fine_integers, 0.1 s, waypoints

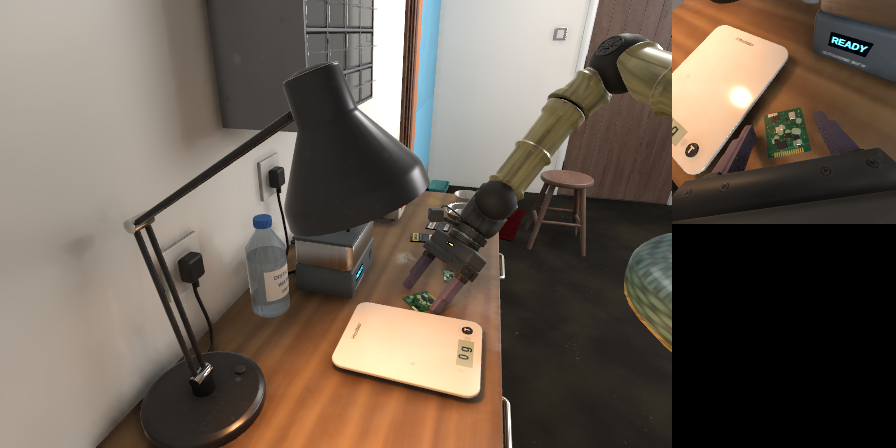R 461 219 18, 1 68 -73, 100 -2 -1, 79. Camera -63 646 471, 82 -39 -42, -43 -90 -2
46080,21860,1758,-18071,-17618,-7020,7899

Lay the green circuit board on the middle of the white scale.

46077,21828,1368,-18160,-17595,-7171,7899
